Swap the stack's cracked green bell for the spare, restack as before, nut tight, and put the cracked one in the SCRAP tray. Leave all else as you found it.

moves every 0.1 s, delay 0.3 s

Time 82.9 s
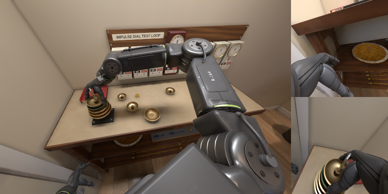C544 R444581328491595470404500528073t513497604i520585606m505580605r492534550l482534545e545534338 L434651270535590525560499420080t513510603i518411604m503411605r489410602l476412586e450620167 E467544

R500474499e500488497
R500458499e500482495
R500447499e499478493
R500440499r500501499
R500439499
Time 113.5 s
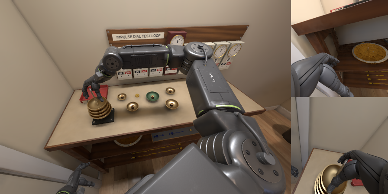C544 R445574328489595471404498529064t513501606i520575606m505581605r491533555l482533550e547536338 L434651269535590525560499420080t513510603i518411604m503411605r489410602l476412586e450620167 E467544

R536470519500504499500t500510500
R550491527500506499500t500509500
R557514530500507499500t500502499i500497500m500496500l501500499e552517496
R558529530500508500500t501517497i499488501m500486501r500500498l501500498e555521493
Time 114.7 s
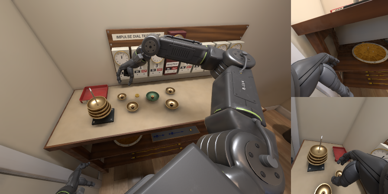C544 R480570347485595473410498545039t513518605i520567606m505573605r492534556l482533550e579541330 L434651270535590525560499420080t513510603i518411604m503411605r489410602l476412586e450620167 E467544

R554546526500508499500t501516496i499490498m500493498r500500499l500500499
R553546525500507499500t499500500i500499500m500498500r499500500l500500499
R549542523500507499500t500497500r499500500l500501500
R542536520500506499500r500500501l500500501
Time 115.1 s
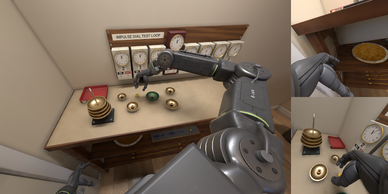C544 R497586356483595474415499552032t513518605i520561606m505563605r492534556l482533550e592549323 L434651270535590525560499420080t513510603i518411604m503411605r489410602l476412586e449620167 E467544

R529524513
hold
R506505502
hold
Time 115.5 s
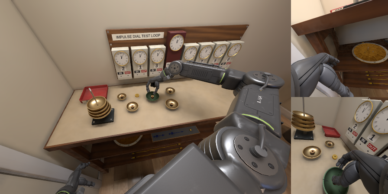C544 R513599364481595475419500559028t513519604i520560606m505561605r491534555l482533550e599553317 L434651270535590525560499420080t513510603i518411604m503411605r489410602l476412586e449620167 E467544

hold
hold
hold
hold
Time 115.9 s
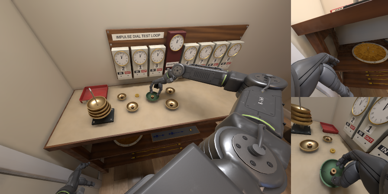C544 R517603366481595475420500560030t513518604i520560606m505561605r492534556l482533551e600554315 L434651270535590525560499420080t513510603i518411604m503411605r489410602l476412586e449620167 E467544

R499498498
R498498498
hold
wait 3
R494506498
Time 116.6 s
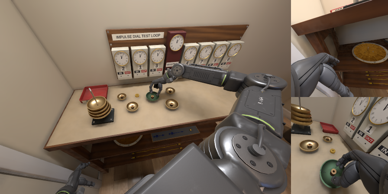C544 R516603366481595475420500560030t513518604i520560606m505561605r492534556l482533551e600554316 L434651270535590525560499420080t513510603i518411604m503411605r489410602l476412586e449620167 E467544

R490512497501501500500
R490518497
R493519498
R497514498
hold
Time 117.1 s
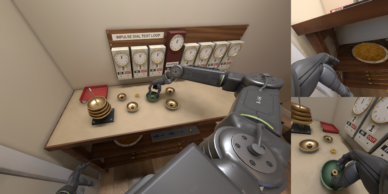C544 R515605366481595476420500560030t513518604i520560606m505561605r492534556l482533551e599554316 L434651270535590525560499420080t513510603i518411604m503411605r489410602l476412586e449620167 E467544

hold
hold
hold
Rt500502501i500496500m500497500
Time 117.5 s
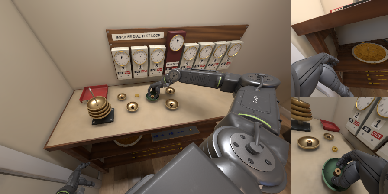C544 R514610365481595476421500561030t513518604i520560606m505561605r492534556l482533551e598554317 L434651270535590525560499420080t513510603i518411604m503411605r489410602l476412586e449620167 E467544

Rt500508501i500490500m500492500
Rt500512500i500494500m500489500
Rt500506500i500493500m500495500
Rt500505500m500495500
Rt500504499i500496499m500498499r500500499l500500499
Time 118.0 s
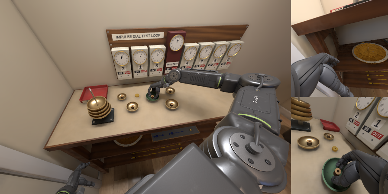C544 R514610365481595476421500561024t513520605i520556606m505557605r492534556l482533551e598554317 L434651270535590525560499420080t513510603i518411604m503411605r489410602l476412586e449620167 E467544

Rt500509497i499496498m500496498r500500498l501500498
Rt500510496r500500497
Rt500511497i499495499m500494498l501500498
Rr500500498l501500498
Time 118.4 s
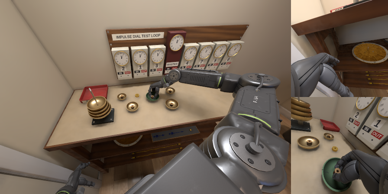C544 R514610365481595476421500561012t513526605i520550606m505552606r492534556l482533550e598554317 L434651270535590525560499420080t513510603i518411604m503411605r489410602l476412586e449620167 E467544

Ri499494498r500500498
Rt501510497r500500498l500500498
hold
Rr500500498l500500498
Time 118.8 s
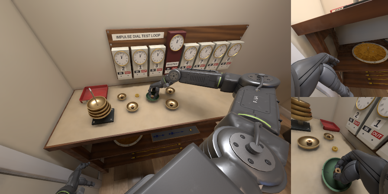C544 R514610365481595476421500561011t513528605i520550606m505552606r492534553l483533548e598554317 L434651270535590525560499420080t513510603i518411604m503411605r489410602l476412586e449620167 E467544

hold
R500496498i500496499r500500498l500501498
R499482498
R497465497
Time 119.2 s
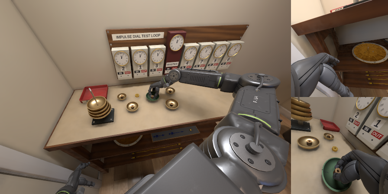C544 R514610365481595476421500561010t513527605i520549605m505551606r492533551l482533545e598554317 L434651270535590525560499420080t513510603i518411604m503411605r489410602l476412586e449620167 E467544

R487450493500498500500m499494497r500501499l500501499
R476443487500496500500e492487508 Le501500500
R464444480500494499500
R455447475500493499500t501512496i498494498m500494497r500501499l500501499
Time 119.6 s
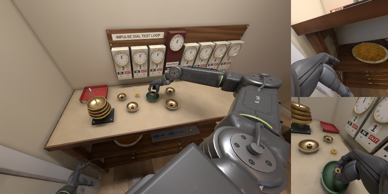C544 R513604365481595476421500561010t513528605i521549605m505552606r492533549l482534544e598554317 L434651270535590525560499420080t513510603i518411604m503411605r489410602l476412586e449620167 E467544

R450449473500492500500t501513496i498493498
R448450471500492500500t501514495m500493497
R447451471500491500500r499501499
R447451471500491500500
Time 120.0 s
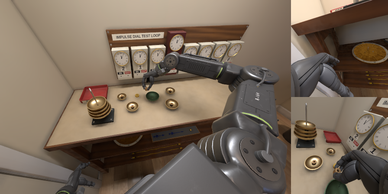C544 R502586359483595475417500556009t513528604i520550605m505551605r492535548l482535543e595550321 L434651270535590525560499420080t513510603i518411604m503411605r489410602l476412586e450620167 E467544

R447451471500491501500t501513496i498492497e457472520
R447451470500492501500t500511497i499493498r500501500
R447453470499492501500t500508498i499494498m501494498
R446456469499492500500t500509497
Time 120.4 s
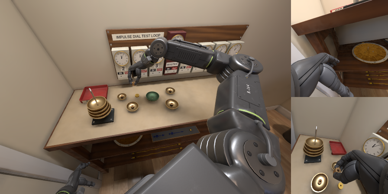C544 R485571351486595474412501547009t513529604i520550606m504551605r491536547l482535542e584544328 L434651270535590525560499420080t513510603i518411604m503411605r489410602l476412586e450620167 E467544

R443464469500491500500t500510497
R441473468500491500500m500495498e443475507
R440486468500492501500t501512496m499494497
R442497469500493501500t501513496i498494498
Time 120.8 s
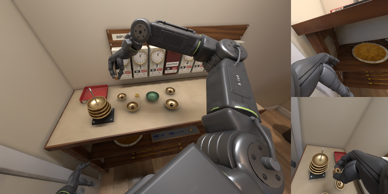C544 R468556342489595472408501539010t513528605i520549606m505551605r491536547l482535542e569534333 L434651270535590525560499420080t513510603i518411604m503411605r489410602l476412586e450620167 E467544

R455512475500494501500t502514495i498493497m500493497
R470522483
R484520491
R494512496t501512496i499494498
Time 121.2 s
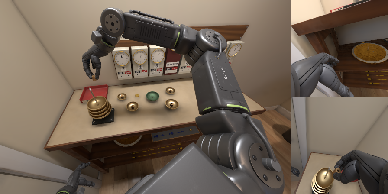C544 R450552332492595471405501531009t513528604i520549606m505551605r491536547l482535542e551528335 L434651270535590525560499420080t513510603i518411604m503411605r489410602l476412586e450620167 E467544

Rt501509498i499495499m500494498
hold
Rt501510497
Rm499495498
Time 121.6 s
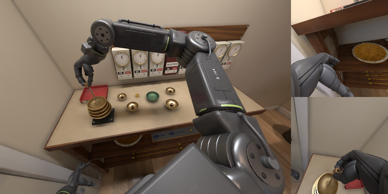C544 R444557329492595470404501528009t513528604i520549605m505551605r491536547l482535542e544529336 L434651269535590525560499420080t513510603i518411604m503411605r489410602l476412586e450620167 E467544

hold
hold
R501500499
R502500499
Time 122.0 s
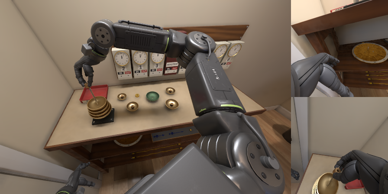C544 R444558329492595470404500528010t513528605i520550606m505551605r491536547l482535542e544529336 L434651269535590525560499420080t513510603i518411604m503411605r489410602l476412586e450620167 E467544

hold
hold
hold
hold
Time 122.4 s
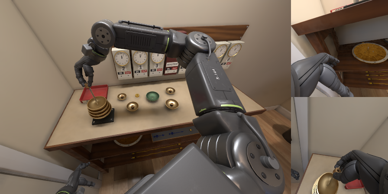C544 R444558329492595470404500528009t513528604i520550606m505551605r491536547l482535542e544530336 L434651270535590525560499420080t513510603i518411604m503411605r489410602l476412586e450620167 E467544

R501501499
R501502500
R501504500t500509497i498494497
R501505500
R501505499
R501505499
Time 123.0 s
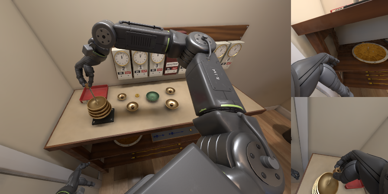C544 R444558329492595470404500528009t513528604i520550606m505551605r491536547l482535542e544530336 L434651270535590525560499420080t513510603i518411604m503411605r489410602l476412586e450620167 E467544

R500504499
R500503499
hold
hold
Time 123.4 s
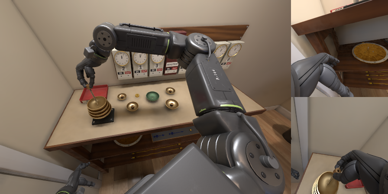C544 R444560329492595470404500528010t513528604i520549605m504550605r491536547l482535542e545531337 L434651270535590525560499420080t513510603i518411604m503411605r489410602l476412586e450620167 E467544

hold
R500497499
R500495499
R500492499
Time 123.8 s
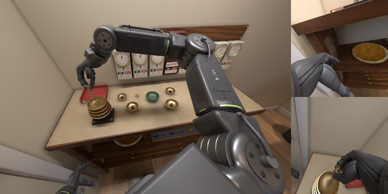C544 R444561329492595470404500528010t513527604i520549605m504550605r491536547l482535542e544531337 L434651270535590525560499420080t513510603i518411604m503411605r489410602l476412586e450620167 E467544

R500492499t500510497i499496499
R500493499
hold
hold
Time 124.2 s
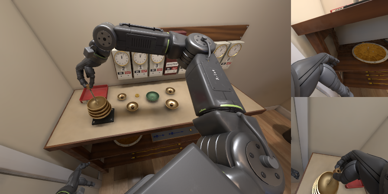C544 R444559329492595470404500528010t513527604i520549605m504550605r491536547l482535542e544531337 L434651270535590525560499420080t513510603i518411604m503411605r489410602l476412586e450620167 E467544

R501499499
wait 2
R501500498
R500501497
R500503497i499495498m501494497e500497499
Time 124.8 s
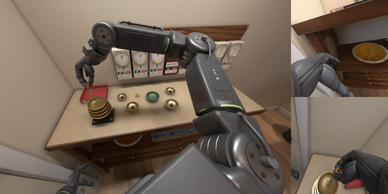C544 R444558329492595470404500528010t513528604i520549605m504550605r491536547l482535542e544530336 L434651269535590525560499420080t513510603i518411604m503411605r489410602l476412586e450620167 E467544

R500504498
R500505499
R501505499
R501499499t500511497i499495499
Rt500512496i499494498
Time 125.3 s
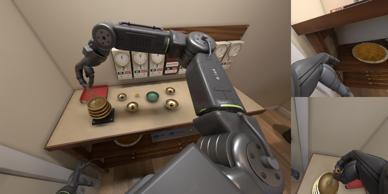C544 R444559328492595470404500528010t513528604i520549605m505550605r491536547l482535542e544529336 L434651269535590525560499420080t513510603i518411604m503411605r489410602l476412586e450620167 E467544

hold
hold
hold
hold
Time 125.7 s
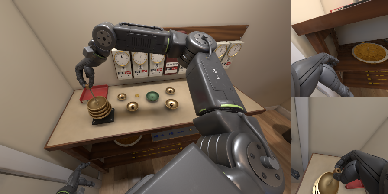C544 R444559328492595470404500528010t513528604i520549605m506551605r491536547l482535542e544529336 L434651270535590525560499420080t513510603i518411604m503411605r489410602l476412586e450620167 E467544

R500497499t501510498i499496499
R500495499
Rt501510497
hold
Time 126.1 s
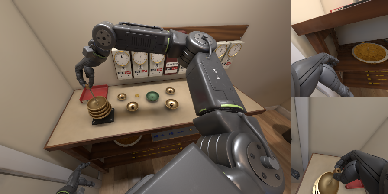C544 R444559328492595470404500528009t512528604i520549605m506551605r491536547l482535542e544529336 L434651270535590525560499420080t513510603i518411604m503411605r489410602l476412586e450620167 E467544

R501498499
hold
hold
hold
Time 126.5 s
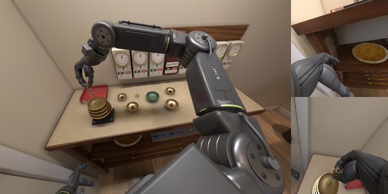C544 R444558328492595470404500528010t512528605i520549605m506551605r491536547l482535542e544529336 L434651270535590525560499420080t513510603i518411604m503411605r489410602l476412586e450620167 E467544

R501500500
R501501501
R501503502
R501504501t502510497i499495498
R501505500
R501506499
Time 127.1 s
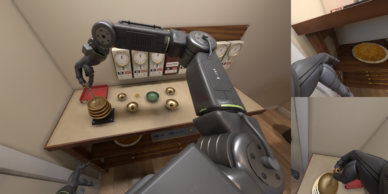C544 R444558329492595470404500528010t512528604i520549605m506551605r491536547l482535542e544529336 L434651270535590525560499420080t513510603i518411604m503411605r489410602l476412586e450620167 E467544

R501505499
hold
hold
hold
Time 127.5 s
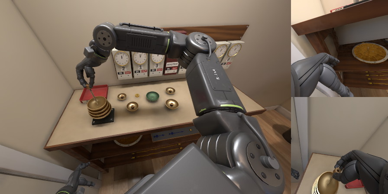C544 R444560329492595470404500528010t513527605i521549605m506550605r491536547l482535542e545530336 L434651270535590525560499420080t513510603i518411604m503411605r489410602l476412586e450620167 E467544

hold
R500512499
R500525499
R500537499
R500543500t500513496e502516504
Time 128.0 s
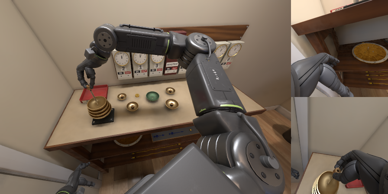C544 R444560329492595470404500528010t513527605i521549605m506550605r491536547l482535542e545530337 L434651270535590525560499420080t513510603i518411604m503411605r489410602l476412586e450620167 E467544

R500544500t500512497m499496498e502516504
R501544500t499512496e501517504
R501539500t499514496m500495498e500515503
R501533500t500515495i498494498
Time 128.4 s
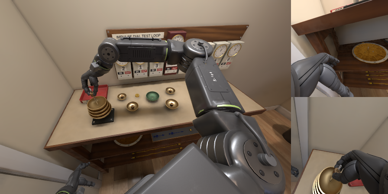C544 R444572329492595470404500528010t515527605i521549605m506550604r491536547l482535542e545534338 L434651270535590525560499420080t513510603i518411604m503411605r489410602l476412586e450620167 E467544

R500521499t500516495m500494498
hold
Rt499515495
R500501500
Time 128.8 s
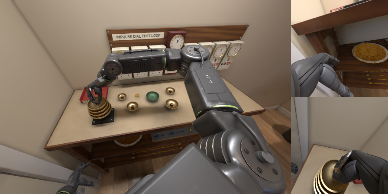C544 R444584329492595470404500528010t514527605i520549605m506550605r491536547l482535542e545539339 L434651270535590525560499420080t513510603i518411604m503411605r489410602l476412586e450620167 E467544

hold
hold
R500500500500499500500t500508498i499497499m500497499
Rt500501500i500500501m500499500
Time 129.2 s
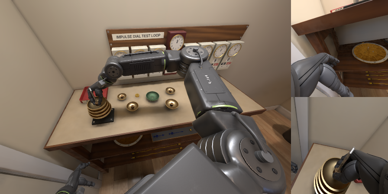C544 R444586329492595470404500528010t514527605i520549605m505550605r491536547l482535542e545540339 L434651270535590525560499420080t513510603i518411604m503411605r489410602l476412586e450620167 E467544

Rt500499500i500501500m500501500
Rt500499500i500501500m500502500
Rt500498499i500502499m500503500
R501497499t500498499i500503499m500504500
R501484499t499492499i500509499m500509500r500498502l500499503
